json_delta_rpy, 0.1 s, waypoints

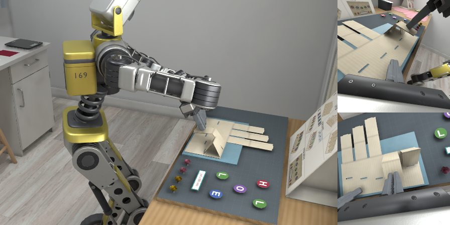R 377 -169 95, 42 -27 -87, -54 -84 0, 4. L 434 -34 40, -13 -89 -44, -99 15 -1, 0. Base. Camera -120 -1441 817, 24 86 -44, 97 -26 3

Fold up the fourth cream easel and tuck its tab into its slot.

{"right": {"position": {"x": 29.1, "y": -18.1, "z": -11.5}, "rotation": {"roll": 0.5, "pitch": 0.2, "yaw": 0.4}, "grip": 0.06}, "left": {"position": {"x": -1.8, "y": 2.1, "z": -15.4}, "rotation": {"roll": 1.6, "pitch": 0.1, "yaw": 0.2}}, "base": {"forward": 0.1, "left": -0.1, "turn_left": 0.0}}
